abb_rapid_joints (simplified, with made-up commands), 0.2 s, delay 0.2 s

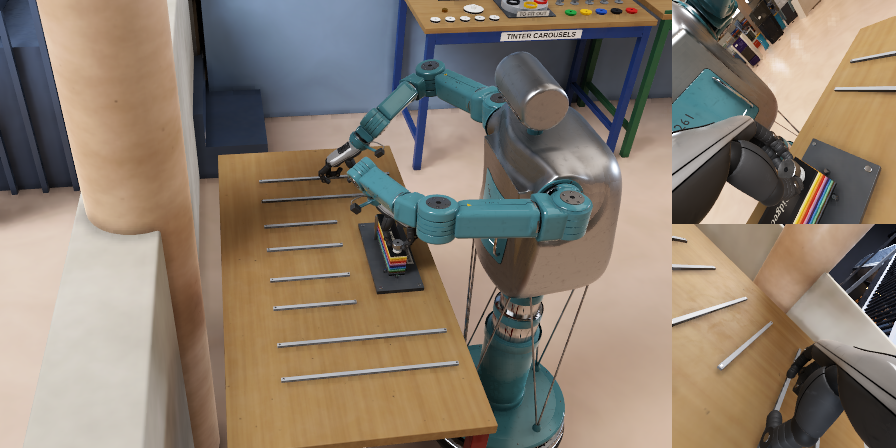R joints 89 70 -93 116 52 -58 58, 509 -321 85, 0 0 -100, 100 0 0, 32, tips 15 14 109, 16 79 110, 6 43 74. L joints 97 0 -97 70 119 -108 -131, 402 15 111, 0 -1 -100, 92 -39 0, 22, tips 17 -29 124, 21 -66 125, 4 -65 125. Torso joints 297. Base. Camera 819 1476 1333, -13 -78 -61, -99 15 2
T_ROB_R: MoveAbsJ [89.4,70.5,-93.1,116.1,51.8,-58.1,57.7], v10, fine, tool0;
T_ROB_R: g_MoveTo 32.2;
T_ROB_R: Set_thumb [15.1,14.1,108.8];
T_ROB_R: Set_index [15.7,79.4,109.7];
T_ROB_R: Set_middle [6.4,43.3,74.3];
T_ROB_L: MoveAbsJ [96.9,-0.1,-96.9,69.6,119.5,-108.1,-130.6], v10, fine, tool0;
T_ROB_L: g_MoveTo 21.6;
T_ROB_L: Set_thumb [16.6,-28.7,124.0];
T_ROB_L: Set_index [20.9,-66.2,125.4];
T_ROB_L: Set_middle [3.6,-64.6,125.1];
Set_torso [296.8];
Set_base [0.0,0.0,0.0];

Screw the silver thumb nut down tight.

T_ROB_R: MoveAbsJ [89.4,70.6,-93.1,116.2,51.8,-58.0,57.7], v10, fine, tool0;
T_ROB_R: g_MoveTo 32.4;
T_ROB_R: Set_thumb [15.0,14.1,108.8];
T_ROB_R: Set_index [15.4,80.0,110.1];
T_ROB_L: MoveAbsJ [97.8,-5.1,-98.2,72.6,109.4,-115.6,-151.7], v100, fine, tool0;
T_ROB_L: g_MoveTo 6.9;
T_ROB_L: Set_thumb [14.8,-42.0,120.2];
T_ROB_L: Set_index [20.5,-58.0,123.4];
T_ROB_L: Set_middle [3.9,-61.0,123.8];
